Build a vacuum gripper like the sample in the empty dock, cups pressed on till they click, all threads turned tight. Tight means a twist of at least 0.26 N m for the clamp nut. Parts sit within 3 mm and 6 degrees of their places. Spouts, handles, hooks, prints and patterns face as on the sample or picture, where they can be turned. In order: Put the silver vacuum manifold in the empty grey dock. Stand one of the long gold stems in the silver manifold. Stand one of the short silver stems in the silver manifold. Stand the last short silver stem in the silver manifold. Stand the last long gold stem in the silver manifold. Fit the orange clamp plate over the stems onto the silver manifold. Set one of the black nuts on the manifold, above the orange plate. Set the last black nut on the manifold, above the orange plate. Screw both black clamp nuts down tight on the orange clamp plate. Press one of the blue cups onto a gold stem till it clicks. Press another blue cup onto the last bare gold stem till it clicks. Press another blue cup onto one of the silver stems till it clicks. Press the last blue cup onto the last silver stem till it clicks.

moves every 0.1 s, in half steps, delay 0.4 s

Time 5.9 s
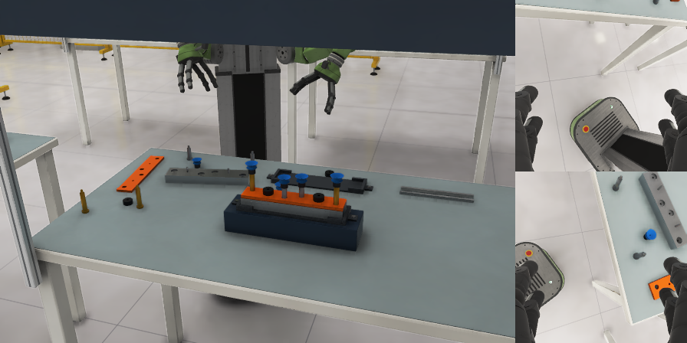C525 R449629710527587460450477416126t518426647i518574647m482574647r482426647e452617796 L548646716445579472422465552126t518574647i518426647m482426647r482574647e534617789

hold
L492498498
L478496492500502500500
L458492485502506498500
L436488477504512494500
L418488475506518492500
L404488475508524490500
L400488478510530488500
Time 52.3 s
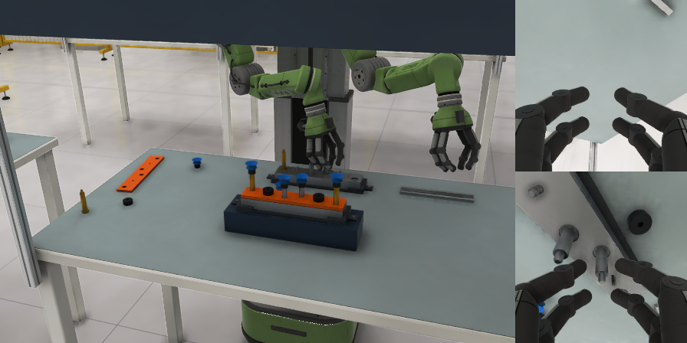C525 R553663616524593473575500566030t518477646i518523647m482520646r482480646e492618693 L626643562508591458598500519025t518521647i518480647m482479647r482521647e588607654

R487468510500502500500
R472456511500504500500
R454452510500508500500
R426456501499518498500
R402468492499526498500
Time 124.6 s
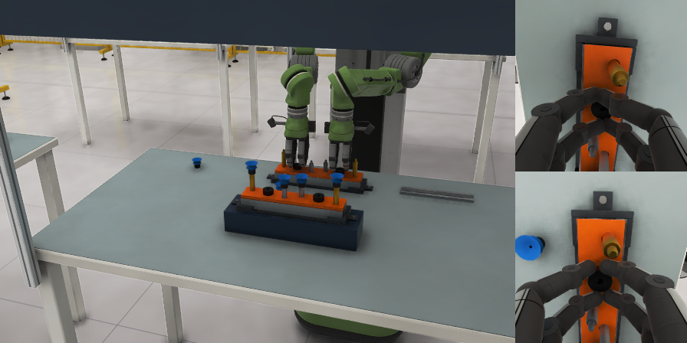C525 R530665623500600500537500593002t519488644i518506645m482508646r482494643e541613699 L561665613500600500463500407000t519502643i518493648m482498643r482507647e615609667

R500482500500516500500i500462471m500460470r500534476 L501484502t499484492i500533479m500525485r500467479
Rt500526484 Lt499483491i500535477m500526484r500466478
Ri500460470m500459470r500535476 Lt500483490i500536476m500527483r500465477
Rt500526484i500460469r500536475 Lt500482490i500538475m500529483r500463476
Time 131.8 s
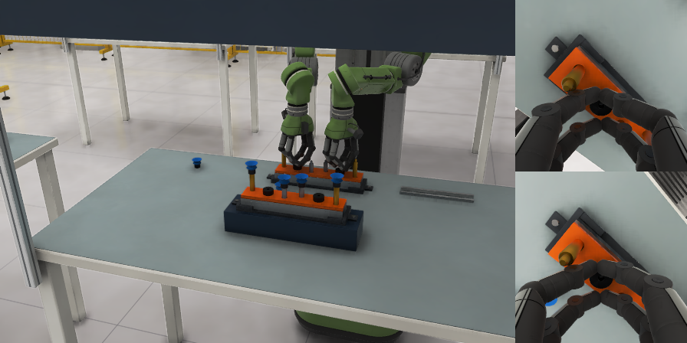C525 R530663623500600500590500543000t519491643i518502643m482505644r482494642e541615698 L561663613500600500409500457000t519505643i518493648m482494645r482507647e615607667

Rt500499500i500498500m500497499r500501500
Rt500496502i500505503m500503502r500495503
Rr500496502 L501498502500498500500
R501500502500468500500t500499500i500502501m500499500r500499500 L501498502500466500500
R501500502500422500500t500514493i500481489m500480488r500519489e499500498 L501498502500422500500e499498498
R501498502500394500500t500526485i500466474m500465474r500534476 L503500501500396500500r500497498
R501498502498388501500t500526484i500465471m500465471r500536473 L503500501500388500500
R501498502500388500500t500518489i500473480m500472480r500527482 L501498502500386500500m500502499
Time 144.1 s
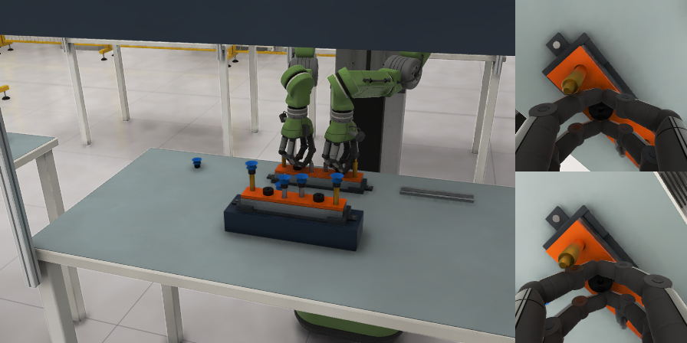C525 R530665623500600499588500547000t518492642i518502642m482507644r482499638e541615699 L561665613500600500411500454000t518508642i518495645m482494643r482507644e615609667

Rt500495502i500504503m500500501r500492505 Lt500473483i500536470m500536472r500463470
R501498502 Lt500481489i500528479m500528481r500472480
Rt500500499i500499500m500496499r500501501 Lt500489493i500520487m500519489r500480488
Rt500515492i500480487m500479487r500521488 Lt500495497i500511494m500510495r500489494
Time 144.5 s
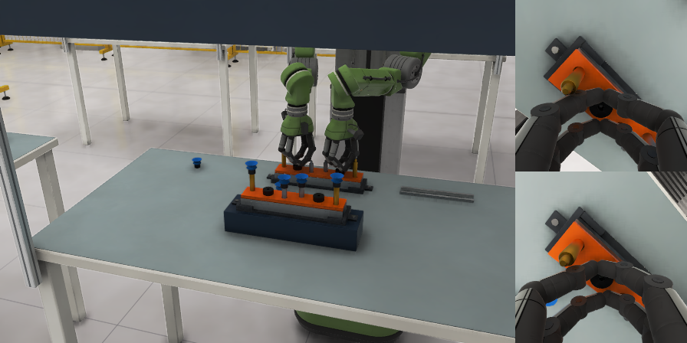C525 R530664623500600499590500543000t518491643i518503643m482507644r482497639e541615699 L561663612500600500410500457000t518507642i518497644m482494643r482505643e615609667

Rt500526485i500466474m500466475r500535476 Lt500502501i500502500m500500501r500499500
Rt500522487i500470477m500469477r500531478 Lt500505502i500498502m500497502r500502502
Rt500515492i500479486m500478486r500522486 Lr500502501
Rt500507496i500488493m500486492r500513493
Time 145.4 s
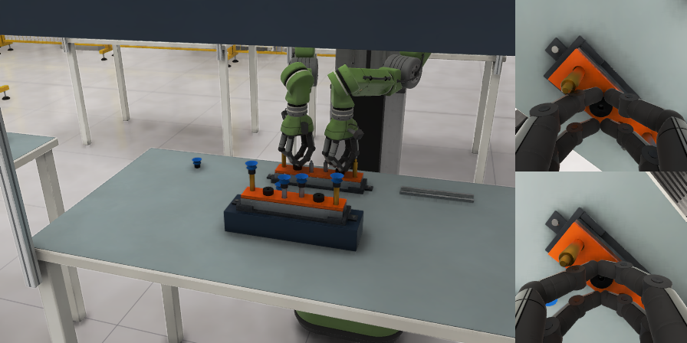C525 R530664623500600499590500543000t518492642i518502643m482504643r482494642e541615699 L561663612500600500410500457001t518510644i518494646m482492644r482507645e615609667

Rt500525486i500467475m500467476r500533477 Lt500493496i500514492m500513493r500487493
Rt500527483i500464469m500463470r500537471 Lt500500499i500504498m500504498r500496498
Rt500519489i500473480m500472480r500528481 Lt500505502i500497502m500497502r500503502
R501498502500496500500t500512493i500481487m500480487r500519488 L501498502498496501500
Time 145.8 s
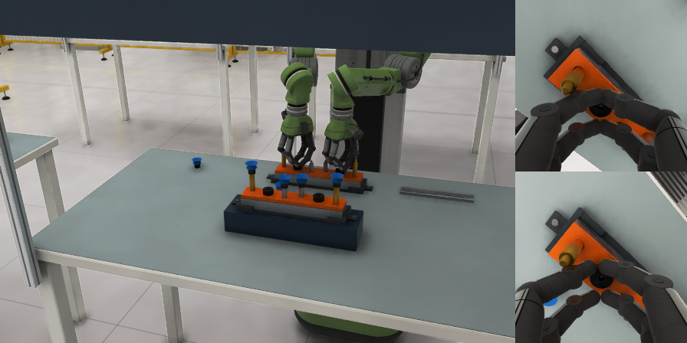C525 R530664623500600499590500543002t518488644i518506646m482507645r482491644e541615699 L561663612500600500410500457000t518506642i518497644m482495642r482504643e615609667

R501498502501458502500t500505497i500490494m500489494r500510495 L501498502498460501500t500502501i500498501
R501500502501414502500t500498500i500499500m500499499r500501500 L501500502500416500500t500489495i500515491m500515492r500485492
R503500501500392500500t500495502i500504502m500503502r500496502 L501500502500392500500t500477488i500531478m500531480r500469479
R501498502500388500500 L501498502500386500500t500472482i500537469m500537470r500462469
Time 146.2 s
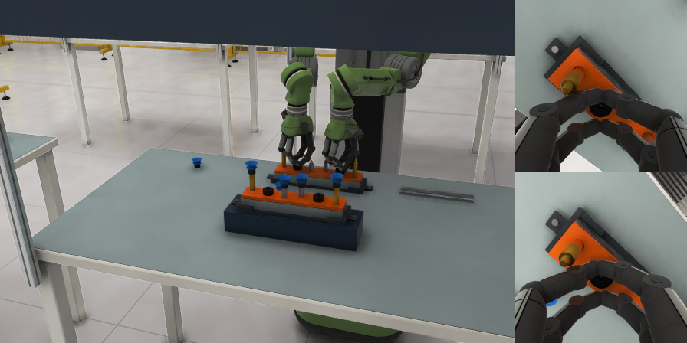C525 R530664623500600499590500543000t518493642i518502643m482504643r482495642e541615699 L561663612500600500410500457000t518508642i518495645m482493643r482506644e615609667

R501498502500388500500t500502500i500498499m500496499r500503499 L501498502500386500500t500479487i500530477m500530478r500469477
R501500502500392500500t500516492i500479486m500477486r500522487 L501500502500392500500t500486491i500523485m500522486r500478485
R501508502500428500500t500527484i500465472m500464472r500536474 L501508502500430500500t500493496i500514492m500513493r500486492
R501516502500478500500 L501516502500478500500t500500499i500504498m500503498r500496498
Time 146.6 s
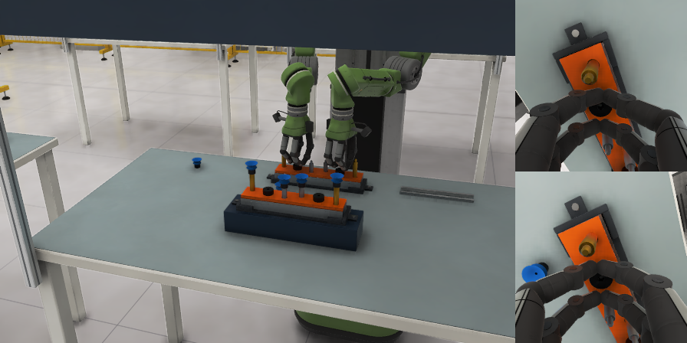C525 R530664623500600500557500582000t518489643i518504644m482506644r482493643e541614699 L561664613500600500442500418000t518507642i518496644m482494643r482505643e615610667

R503514501500538500500t500517490i500476483m500474482r500525483 L501514502500536500500t500505502i500497502m500497502r500503502
R501510502500586500500t500510495i500484491m500483491r500517491 L501506502500586500500
R501510502500610500500t500503498i500493497m500493497r500508497 L502504499500610500500t500502501i500498502
R501510502500614500500t500496501i500503502m500502502r500498502 L502502499500614500500t500489495i500515492m500515492r500484492
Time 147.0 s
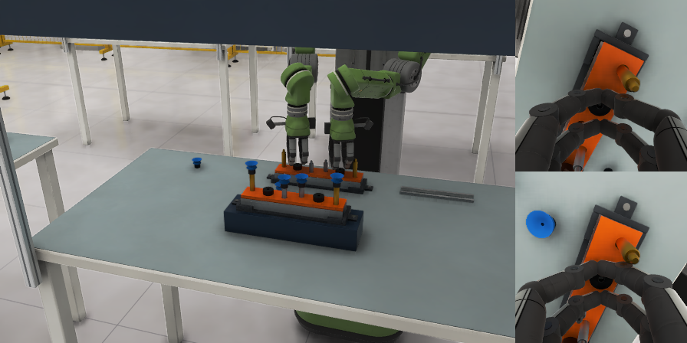C525 R530664623500600500489500599000t518492642i518502642m482504643r482494642e541612699 L561664613500600500510500401000t518506642i518496644m482494643r482505643e615612667

R501510502503614501500t500495502i500505503m500504503r500496503 L502502499500612500500t500477488i500532478m500531480r500468479
R501508502503612501500 L500500500500608500500t500472482i500540467m500538470r500460468
R501500502501574502500t500504499i500496499m500499501r500505498 L500490500500570500500t500474484i500539469m500537472r500461470
R503488501500526500500t500518492i500478487m500479488r500524486 L502482499500524500500t500478486i500539469m500535474
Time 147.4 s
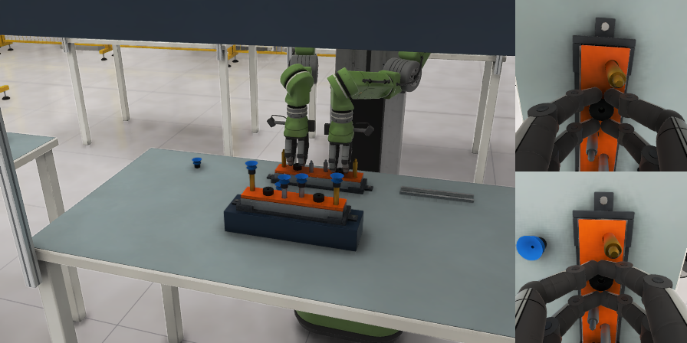C525 R530665623500600499537501593000t518491642i518502643m482504642r482494642e540614699 L561666613500600500461500408002t518510644i518492646m482492644r482508645e615611667

R503486501500466500500t500529483i500464472m500464473r500537473 L502482499498464501500t500478487m500536474r500461471
R501492502500416500500t500525485 L502490499498414501500i500541468
R502498504500394500500t500517490i500474481m500474483r500526483 L501496502500390500500t500478487i500542467r500459469
R501498502500388500500t500510494i500482489m500483490r500517490 L501498502500388500500i500543466m500537473
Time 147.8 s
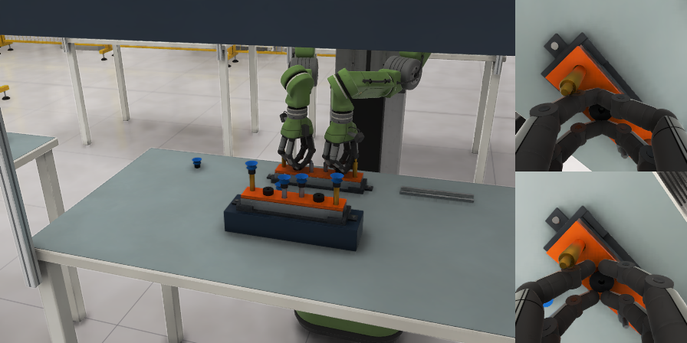C525 R530665623500600500589500546001t518488644i518505645m482507644r482491644e541615698 L561666613500600500411500455000t519501640i518495645m482497641r482504643e615610667

R501498502498386501500t500503498i500491495m500492496r500508496 L501500502500388500500t500478486i500544464r500458467
R501500502498392501500t500496501i500501501m500502501r500498501 L501500502500392500500i500545464
R501508502500430500500t500496501i500504502m500503502r500496502 L501506502500428500500t500480487i500543467m500535474r500459469
R503516501500478500500t500497501 L501516502500478500500t500486492i500536476m500527482r500467478
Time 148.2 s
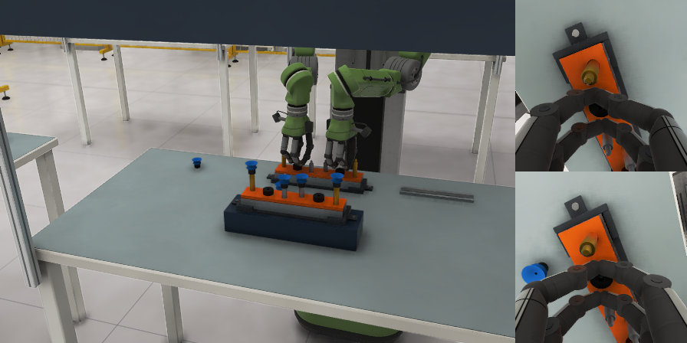C525 R530664623500600500557500582000t518493643i518503643m482504642r482494642e540614698 L561664612500600500443500418000t519499641i518493647m482497642r482506645e615610667

R501514502500536500500t500503499i500495498m500496498r500504498 L501514502500538500500t500493496i500527484m500519489r500475485
R502508504500586500500t500517492i500477486m500477487r500523487 L501508502500586500500t500499499i500518491m500510495r500484492
R501508502500610500500t500528484i500465473m500464474r500537474 L503506501500608500500t500506502i500507497m500499500r500495498
R502506499500614500500t500523487i500470478m500471479r500532478 L502506499500614500500t500501500i500511495m500504498r500490495
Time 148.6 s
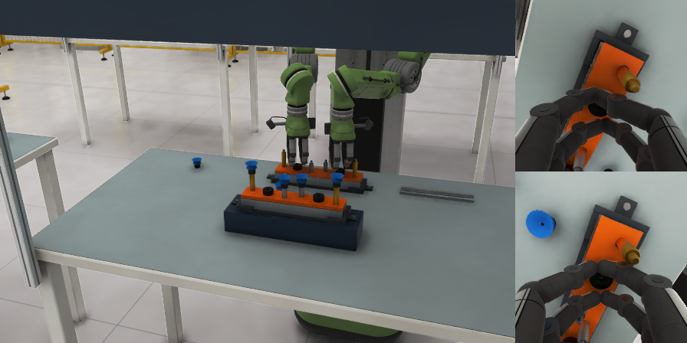C525 R530664623500600500489500599000t518489644i518504645m482506644r482492644e541612699 L561664613500600500510500401000t519499641i518492647m482497643r482506646e615612667

R500506500500616500500t500516491i500479486m500479487r500523486 L503506501500616500500t500488494i500529483m500521488r500473484
R500504500500612500500t500509495i500488494m500488494r500514493 L503506501500612500500t500476485i500542468m500535474r500459469
R500498500502574499500t500501499i500497500m500497500r500504499 L502498499500574500500t500475484i500544465m500537472r500457466
R500488500502524499500t500497501i500504503m500504503r500497502 L502488499500526500500i500544464
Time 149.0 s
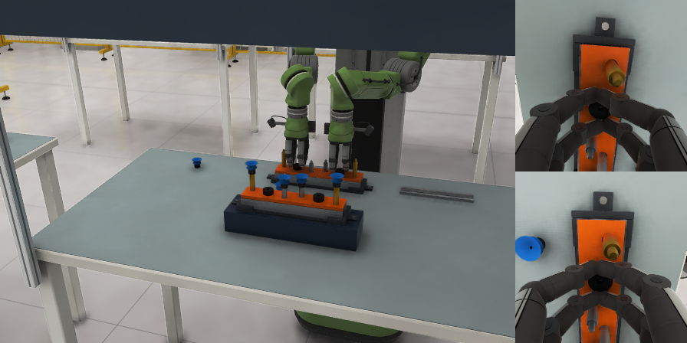C525 R530665623500600499537501593000t518492643i518501642m482503642r482493643e541614699 L561665613500600500463500407000t519503642i518492647m482496643r482507646e615612667

R501488502500466500500t500497501 L502486499500466500500m500536473r500457466
R502492504498418501500i500503501 L501490502500416500500i500545464
R502496504500394500500t500510495i500486492m500486492r500515492 L502496504500392500500t499478486
R501498502500388500500t500523488i500470479m500469479r500531480 L503498503500388500500m500537473r500456466
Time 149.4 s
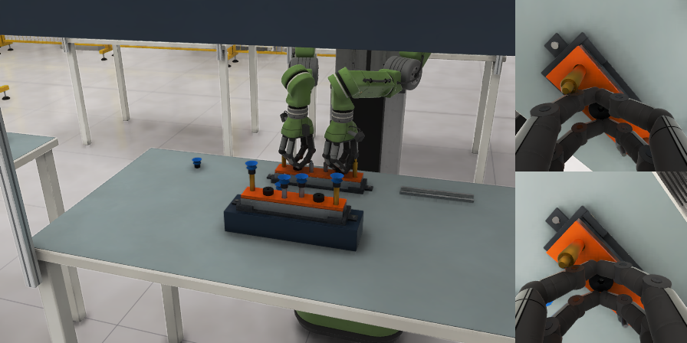C525 R530665623500600500589500546000t518491643i518502643m482504643r482493643e541615698 L561665613500600500411500454000t519500641i518493647m482498642r482506646e615610667

R503498501500388500500t500528482i500464469m500463469r500537470 L503500501500388500500t500478486i500546464
R503500501500392500500t500521487i500471478m500470478r500530479 L500500500500392500500t500483489i500540470m500531478r500462472
R501508502500428500500t500514492i500479486m500478486r500522487 L501508502500430500500t500489493i500533479m500523485r500469480
R501516502500478500500t500507496i500488493m500487493r500512493 L501516502500478500500t500496497i500524487m500514492r500478488
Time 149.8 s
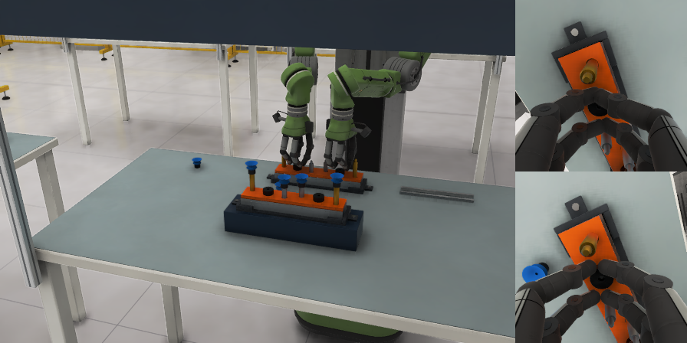C525 R530664623500600500557500582000t518490644i518503644m482505644r482493644e541614699 L561664612500600500443500418000t519499641i518492647m482498643r482506646e615611667

R501514502500538500500t500500499i500497499m500497499r500503499 L501514502500536500500t500502501i500514494m500505498r500488494
R499506503498586501500t500495501i500504502m500504502r500496502 L501506502500584500500t500506502i500506498m500497501r500497498
R499506503500608500500i500505503m500503502 L501506502499610498500i500505498m500496501r500498498
R501506502500614500500t500498501 L502506499499616498500t500504501r500497498
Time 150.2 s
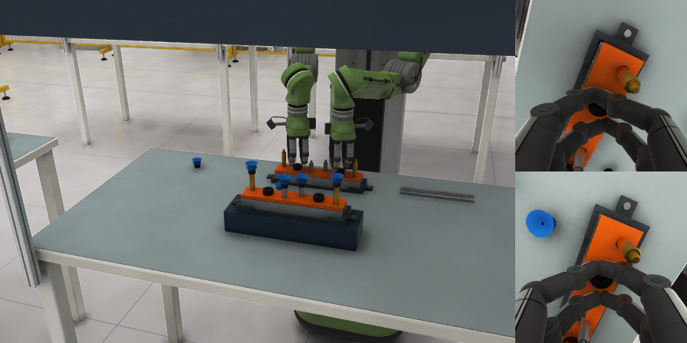C525 R530664623500600500489500599000t518492643i518502643m482504643r482494642e541612699 L561664612500600500510500401000t519499642i518492648m482498643r482507647e615613667

R501506502500616500500t500504499i500499500m500494498r500506498 L503504501500616500500t500497499i500511495m500504498r500490495
R501506502502610499500t500517492i500482489m500477487r500524487 L503504501500610500500t500484492i500528483m500522488r500473484
R501498502502574499500t500527483i500470475m500463473r500537473 L502494499500572500500t500474484i500541468m500535475r500459469
R501488502500532500500t500522487i500474480m500468478r500531478 L500486500500530500500t500473482i500543465m500537472r500457466
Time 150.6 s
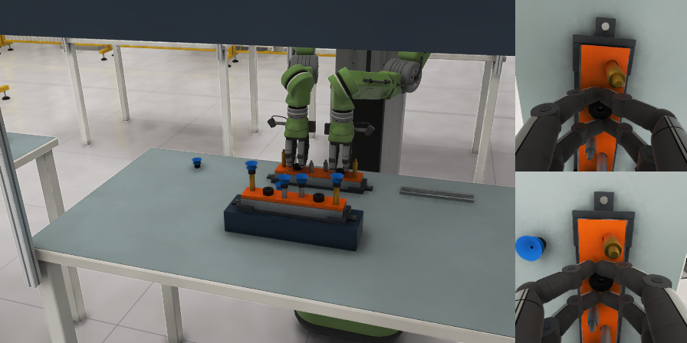C525 R530665623500600499537501593000t518487644i518502643m482506643r482491644e541614699 L561666613500600500463500407000t519505643i518492648m482496643r482508647e615612667

R501488502t500514492i500482488m500477486r500523486 L500486500t500475483
R501492502t500507496i500491495m500486493r500514493 Lm500536473
Rt500501500i500500501m500496499r500504499 Lt499476484r500457466
Rt500497502i500506504m500503502r500497502 Li500544464
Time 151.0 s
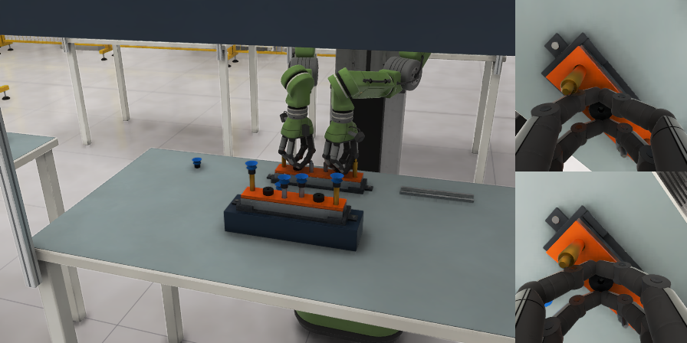C525 R530665623500600500589500546000t518491643i518500642m482504643r482494643e540615698 L561665613500600500411500454000t519503643i518494647m482498642r482507646e615610667

Lm500536473r500456466
Ri500504502r500498500 Lt500476484
Rt500512495i500485491m500484491r500516491 Lt500478486i500541468m500533476r500459469
Rt500524486i500468477m500468477r500532478 Lt500484491i500534477m500526483r500466477
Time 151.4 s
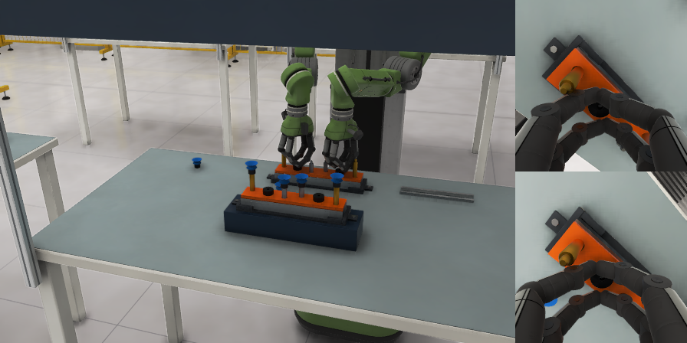C525 R530664623500600500590500543000t518490643i518501642m482505643r482493644e541615698 L561664612500600500410500457000t519501642i518494647m482498642r482507646e615610667

Rt500528482i500464470m500463470r500537471 Lt500491495i500526485m500517490r500475485
Rt500520487i500472479m500470478r500530479 Lt500497498i500516492m500508496r500485492
Rt500513492i500480487m500479486r500521487 Lt500504501i500505498m500498501r500495498
Rt500506496i500489494m500488493r500512494 Lt500504501i500504498m500498501r500497498
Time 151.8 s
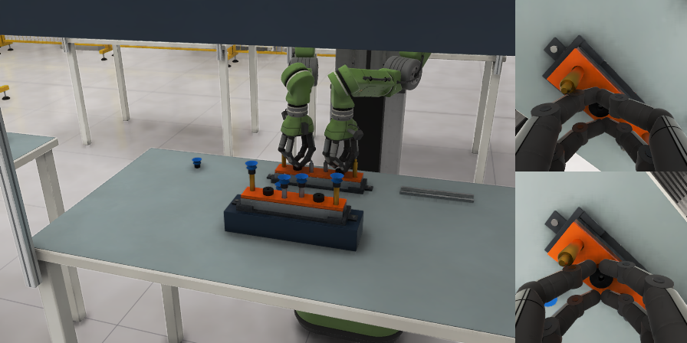C525 R530664623500600500590500543000t518490644i518504644m482505644r482493644e541615698 L561664612500600500410500457000t518501642i518493647m482498643r482507647e615610667

Rt500499500i500498500m500497499r500502499 Li500503499m500498501
Rt500495502i500505503m500503502r500496502
Lm500501499
Rt500501500i500500499m500498499r500502500 Li500503498
Rt500515492i500480487m500479487r500521488 Lm500502499
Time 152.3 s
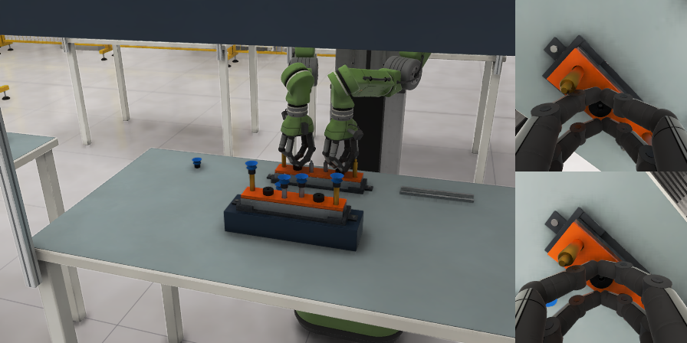C525 R530664623500600500590500543000t518492642i518502643m482504643r482494643e541615698 L561664613500600500410500457000t518506644i518494647m482494644r482507647e615610667

Rt500527484i500465473m500465473r500535474
Rt500525484i500467474m500465473r500535473 Li500503499
Rt500518490i500475483m500474482r500527482 Lt500499500i500504499r500497499
R501498502500474500500t500511494i500483490m500482489r500518489 L501498502500476500500
